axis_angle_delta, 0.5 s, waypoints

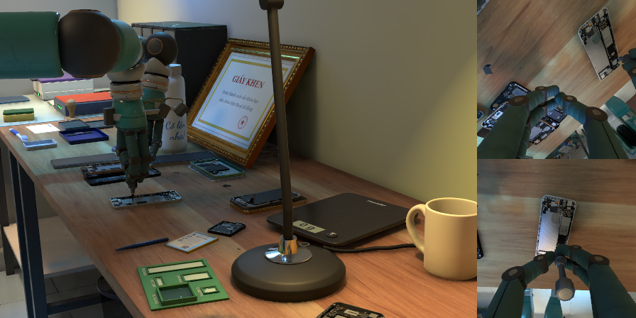R 520 -85 60, 0 0 -100, 10 -99 0, 3, tips 0 -9 145, 12 9 146, -12 13 145. L 580 46 55, -29 -12 -95, -70 -65 29, 0, tips 0 6 145, 12 -4 146, -12 -3 146. Base. Camera 172 -1256 391, 43 87 -25, 90 -45 -2

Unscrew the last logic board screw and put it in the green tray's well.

right position: -0.3 0.2 -0.2; rotation: 0.00 0.00 1.00 51.5; gripper: 0.0; thumb: 0.0 2.1 -1.1; index: 0.0 -0.9 -0.4; middle: 0.0 -2.2 -1.0
left position: 0.0 0.0 0.0; thumb: 0.0 -0.2 -0.1; index: 0.0 0.2 -0.1; middle: 0.0 0.2 0.0
base: 0.0 0.0 0.0
